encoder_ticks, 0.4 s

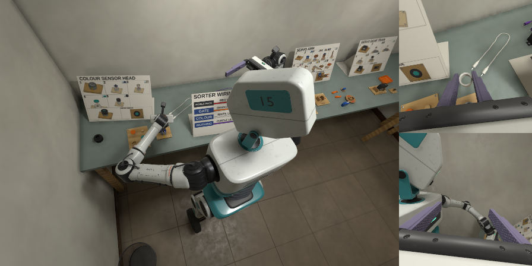R joints 55 34 -4 112 -49 82 -16, 328 -89 537, -21 98 -7, 98 20 -9, 128. L joints 55 54 -70 108 -137 55 39, 574 201 93, 61 -22 -76, -35 -94 -1, 35. Torso joints 394. Base. Camera -141 393 1165, 41 -29 -86, -43 -90 10
2669,2433,1998,3327,1488,2981,1863,128,2673,2660,1252,3282,494,2668,2496,35,394,0,0,2048

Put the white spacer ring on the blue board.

2668,2433,1998,3328,1488,2981,1862,128,2626,2819,1248,3397,574,2570,2387,25,394,0,0,2048
